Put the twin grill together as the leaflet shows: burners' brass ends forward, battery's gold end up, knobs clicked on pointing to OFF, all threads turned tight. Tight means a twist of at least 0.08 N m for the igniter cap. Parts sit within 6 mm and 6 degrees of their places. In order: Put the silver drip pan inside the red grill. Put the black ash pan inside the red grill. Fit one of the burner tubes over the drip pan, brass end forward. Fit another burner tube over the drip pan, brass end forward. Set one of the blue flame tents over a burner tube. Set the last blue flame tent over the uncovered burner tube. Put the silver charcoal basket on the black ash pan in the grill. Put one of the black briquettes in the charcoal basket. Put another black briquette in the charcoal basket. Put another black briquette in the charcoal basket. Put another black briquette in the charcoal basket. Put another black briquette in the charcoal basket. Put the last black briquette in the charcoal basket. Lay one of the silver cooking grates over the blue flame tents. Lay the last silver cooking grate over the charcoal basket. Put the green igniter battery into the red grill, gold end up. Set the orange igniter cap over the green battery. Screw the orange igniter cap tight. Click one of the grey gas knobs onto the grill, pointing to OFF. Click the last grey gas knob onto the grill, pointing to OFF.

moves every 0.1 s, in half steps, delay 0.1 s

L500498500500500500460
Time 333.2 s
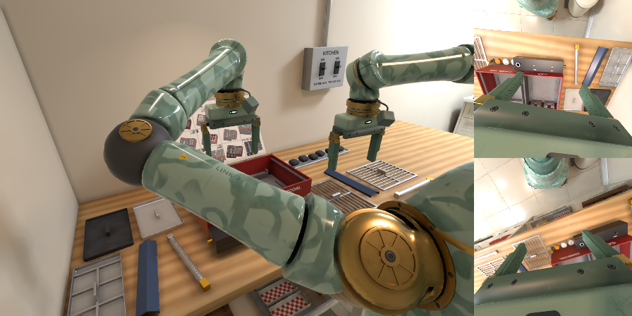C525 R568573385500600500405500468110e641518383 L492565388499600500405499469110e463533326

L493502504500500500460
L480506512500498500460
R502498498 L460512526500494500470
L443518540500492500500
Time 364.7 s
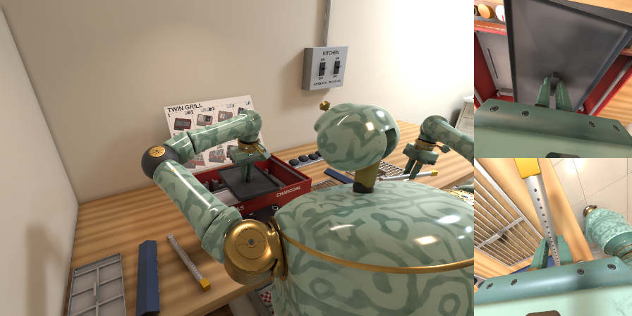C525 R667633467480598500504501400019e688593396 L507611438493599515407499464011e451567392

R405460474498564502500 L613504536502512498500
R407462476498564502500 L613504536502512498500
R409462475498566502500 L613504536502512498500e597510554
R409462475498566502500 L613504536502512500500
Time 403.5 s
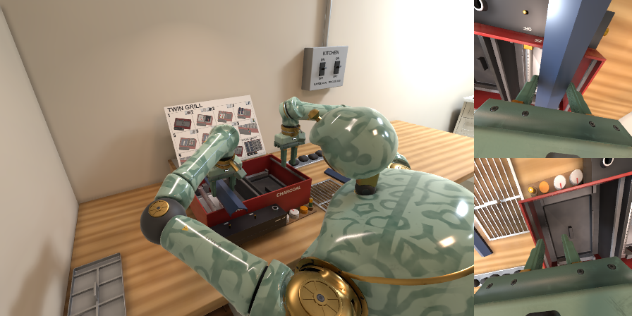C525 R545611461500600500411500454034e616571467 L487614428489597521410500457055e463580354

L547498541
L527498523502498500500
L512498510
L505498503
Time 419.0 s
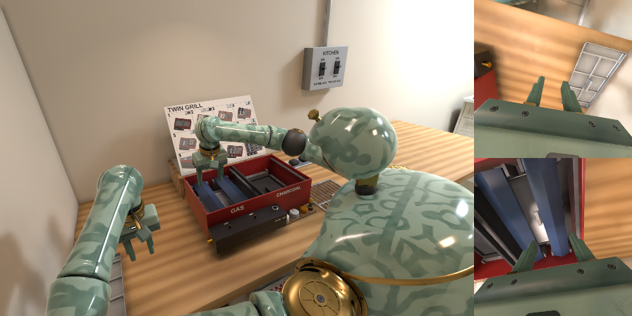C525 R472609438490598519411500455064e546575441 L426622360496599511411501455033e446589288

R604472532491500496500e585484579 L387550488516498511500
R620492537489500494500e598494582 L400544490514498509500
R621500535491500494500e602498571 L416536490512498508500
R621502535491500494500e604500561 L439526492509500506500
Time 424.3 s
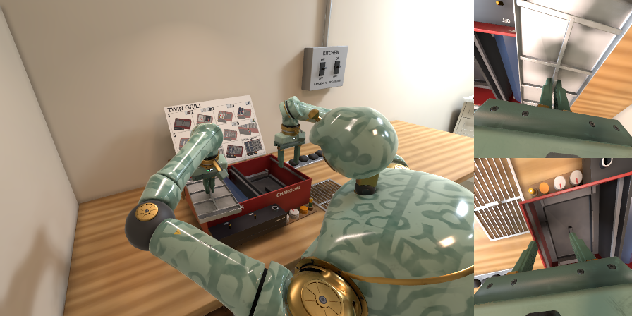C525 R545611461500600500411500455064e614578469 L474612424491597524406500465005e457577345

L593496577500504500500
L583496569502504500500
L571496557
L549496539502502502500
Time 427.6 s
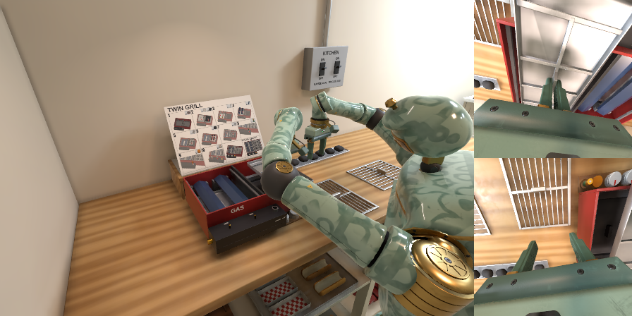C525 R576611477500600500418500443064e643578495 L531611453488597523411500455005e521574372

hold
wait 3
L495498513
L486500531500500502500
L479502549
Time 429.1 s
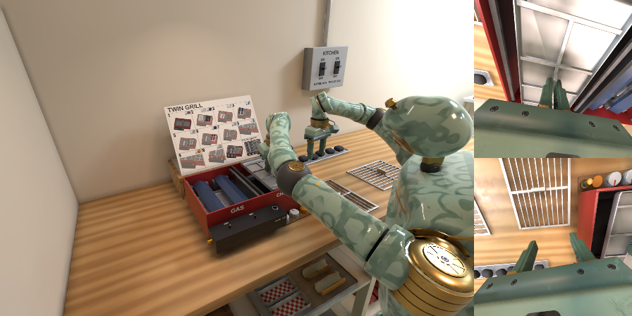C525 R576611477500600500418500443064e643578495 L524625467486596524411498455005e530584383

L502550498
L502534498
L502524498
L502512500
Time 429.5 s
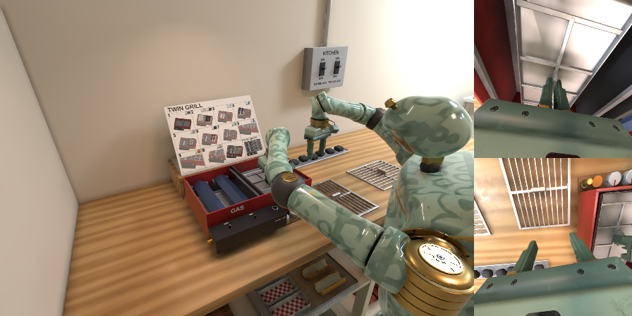C525 R576611477500600500418500443064e643578495 L524634467486596524411498455005e528590382

hold
hold
L502496498
hold
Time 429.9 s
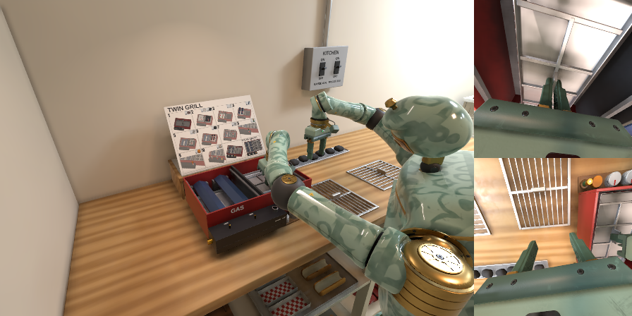C525 R576611477500600500418500443064e643578495 L524635467486596524411498455005e528590382

hold
L502498500500498500516
hold
hold
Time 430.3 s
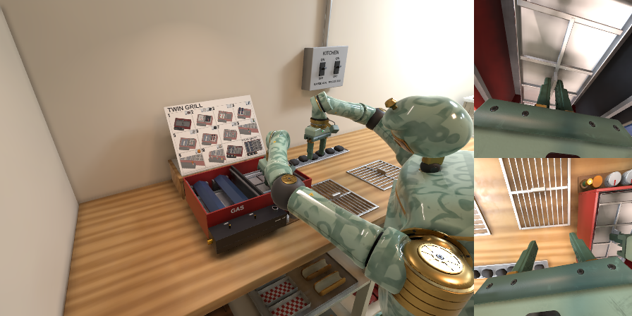C525 R576611477500600500418500443064e643578495 L524635467486596524411498455021e529590382

hold
R500500502500500500497 L500496498
R499504515502500502497 L500482498
R498510531502502502500 L500464500
R495520554505504503500 L502440500
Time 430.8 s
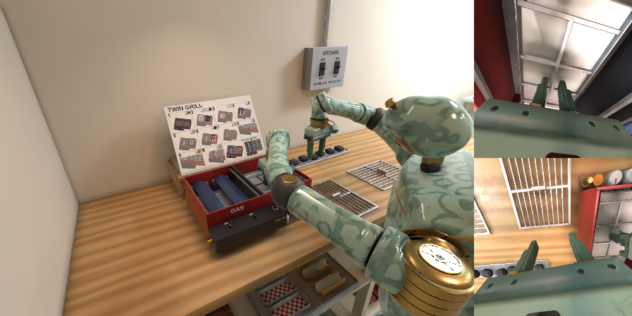C525 R576612479499600500418500443061e644580496 L524632467486596524411499455021e529588382

R493528575509506506500 L502420498
R490532592511506506500 L498406492
R488536604511506506500 L494402481498502500500
R487540609512506508500 L485424446496502499500e470452463
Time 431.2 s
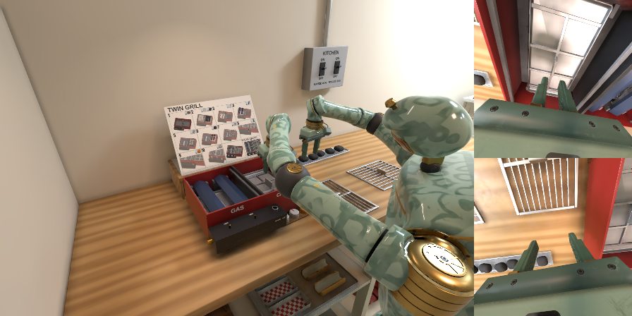C525 R573619500495600507415500447061e645587497 L524611465486596524411498455021e532577382

R487540609514506507500 L475450409493500497500
R487538607514506507500 L467476386491500496500
R487536605514508507500 L466494380491500494500
R490532594513506505500 L468500380491500494500
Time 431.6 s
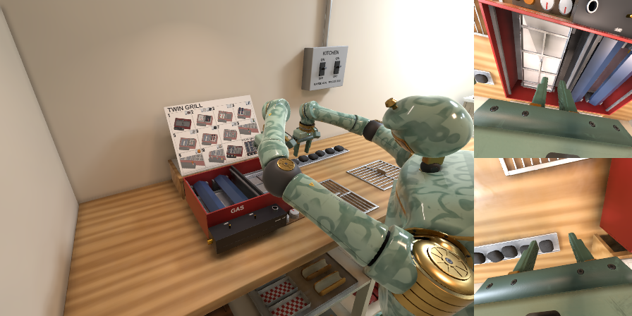C525 R570628524491598515413500451061e642594497 L518605442489597519411499455021e515572364

R493526575511504506500 L467500378489500494500
R494516552509504504500 L467500378489500494500
R496508531507502503500 L467502378489500494500
R497502515 L467504376489500494500
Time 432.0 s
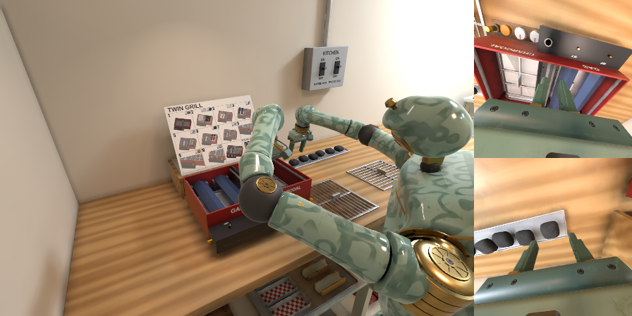C525 R569633536490597520411500454061e639597497 L511604420492599514410499456021e504571341

L469502378489500494500
L469500378489500494500
L468502380489500494500e494506399
L468502380489500494500e499510404
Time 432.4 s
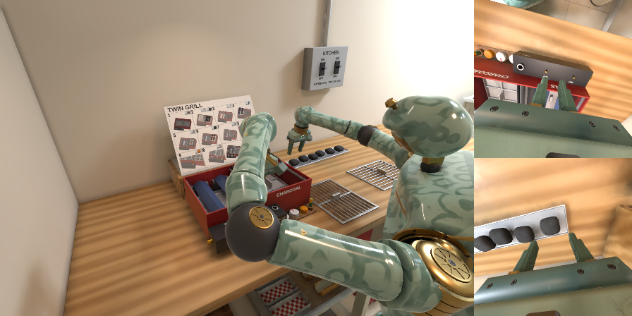C525 R569633537489597521411500454061e639597497 L505605393496600508410500456021e501571317

L469504386489500494500e508510411
Re500508500 L474510403491500496500e509512425
L483520426491500498500
L490524459
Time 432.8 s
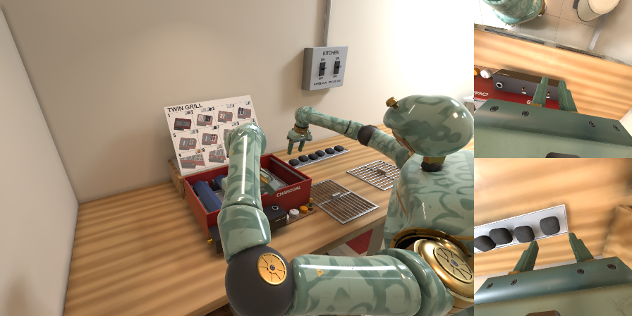C525 R569633537489597521411500454061e639598497 L499606370499600502410500456021e503574300

L496522482
L501514494498498498500
hold
L500500500500500500500
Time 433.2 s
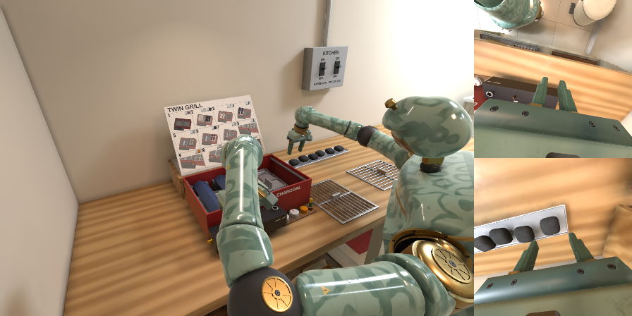C525 R569633537489597521411500454061e639598497 L498610367500600500411500455021e503576298

L502498500
R502502500
R504516501
R505534505
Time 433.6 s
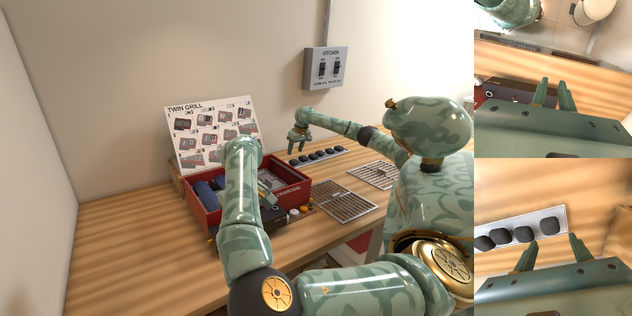C525 R569634537489597521411500454061e639599497 L498610367500600500411500455021e503576298

R503550505500498502500
R501556506
R501546504
R500532502
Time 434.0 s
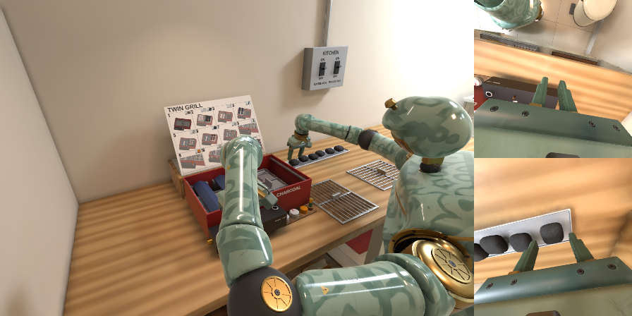C525 R569645538488597521412500453061e641604497 L498610367500600500411500455021e503576298

R500516500
R500506500500500500460
R500500500500500500460
R500498500500500500460
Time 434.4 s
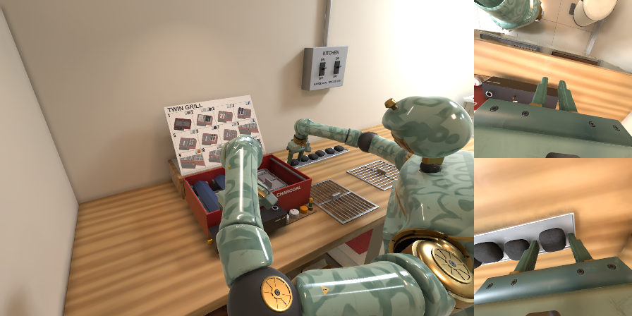C525 R569648539488597521412499453047e641605496 L498610367500600500411500455021e503576298

R500498500500500500490
R502498500500500500490
R502498498500500500490
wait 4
R500480500
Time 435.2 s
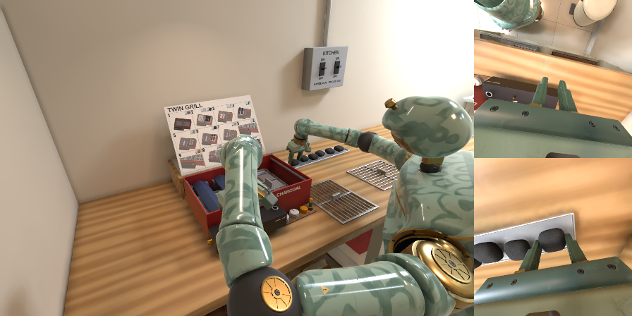C525 R569648539488597521412500453046e641605496 L498610367500600500411500455021e503576298

R500456500
R502434498
R502418498
R500406498500498500500
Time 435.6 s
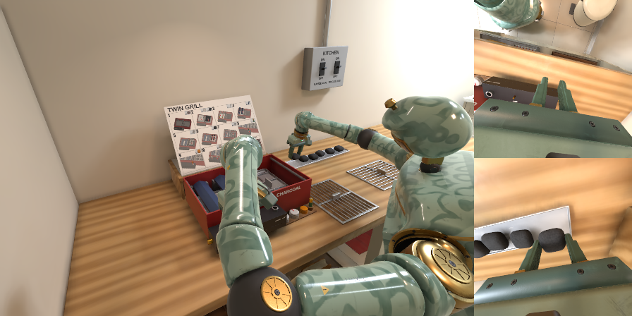C525 R569635539488597521412499453046e639599497 L498610367500600500411500455021e503576298

R492402491500494500500
R469406468500478500500
R444414444502460500500
R423446424502444498500
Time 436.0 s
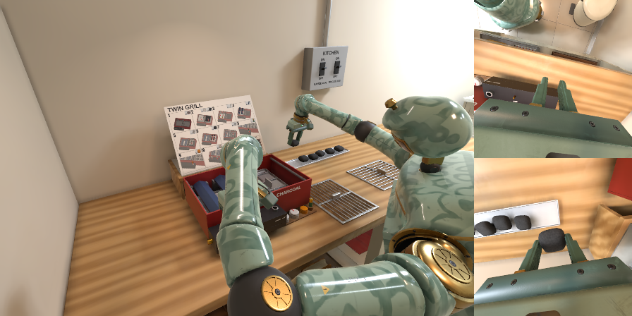C525 R562614532484597519421500438046e632590496 L498610367500600500411500455021e503576298

R412478410500434498500
R407494405500430500500
R407498405500430502500
R407498403498432502500
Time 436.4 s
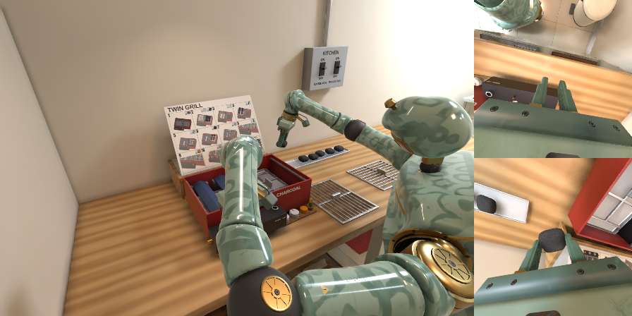C525 R542612511478597509463501407046e618590492 L498610367500600500411500455021e503576298

R409498402498432500500
R409498404500430500500
R412498408502432502500
R419498414500440502500
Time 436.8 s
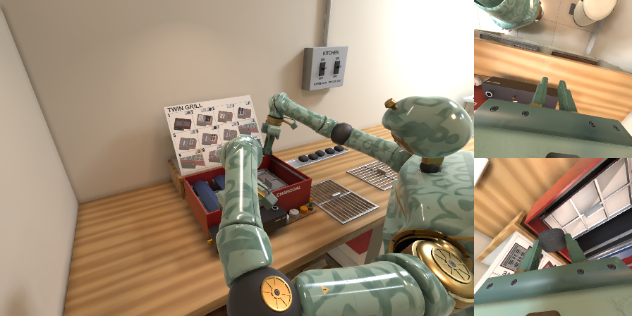C525 R522612490477597496516500401046e600590482 L498610367500600500411500455021e503576298

R432498428500450502500
R456498452500466502500
R476496472500480502500
R489496488500490502500
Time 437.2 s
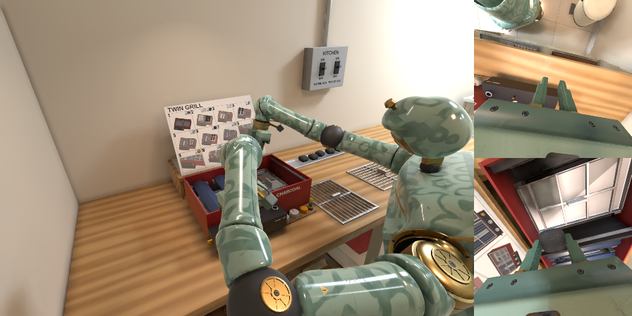C525 R511612478478597489543500410046e588587472 L498610367500600500411500455021e503576298

R497498495
hold
R500500500500500500500
hold
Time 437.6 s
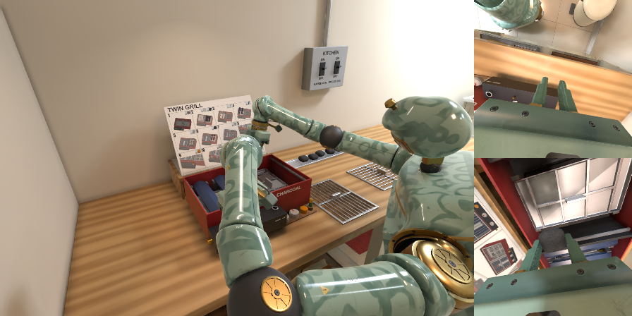C525 R510612477478597489545500411046e588587471 L498610367500600500411500455021e503576298

hold
hold
R504512499
R504528497
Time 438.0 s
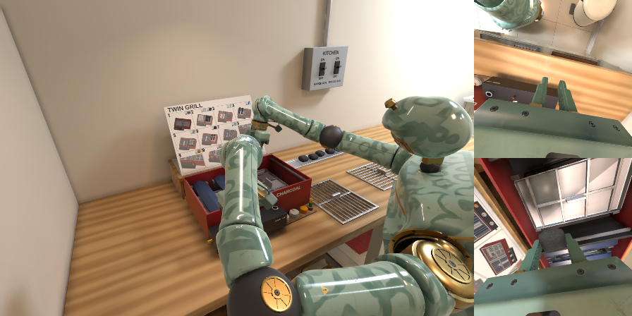C525 R510613477478597489545500410046e588588472 L498610367500600500411500455021e503576298

R504538497500498500500
R504546497
R502558498
R500564500
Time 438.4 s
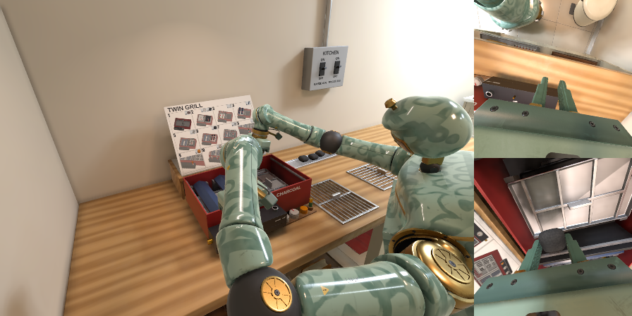C525 R511626477478597489545500411046e590596474 L498610367500600500411500455021e503576298

R500556500
R502542500
R502530500
R502522500
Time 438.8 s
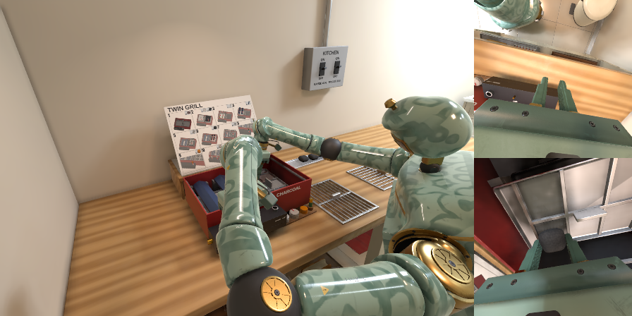C525 R511634477478597489545500411046e591603475 L498610367500600500411500455021e503576298

R502512500
hold
hold
R502498498500500500510
